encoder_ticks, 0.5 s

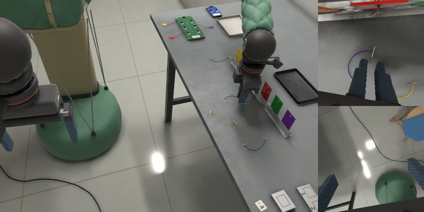R joints 94 9 -79 72 -90 101 -117, 873 132 258, 0 0 -100, 0 -100 0, 110. L joints -47 94 35 104 89 -78 -84, 623 686 32, 1 0 -100, 98 -18 1, 13. Torso joints 584. Camera 1208 295 695, -66 12 -74, 17 99 2
3112,2153,1146,2869,1019,3202,720,110,1518,3116,2448,3226,3065,1166,1088,13,584

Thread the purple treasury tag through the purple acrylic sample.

3112,2152,1146,2868,1019,3202,719,110,1510,3121,2439,3222,3065,1184,1089,13,584
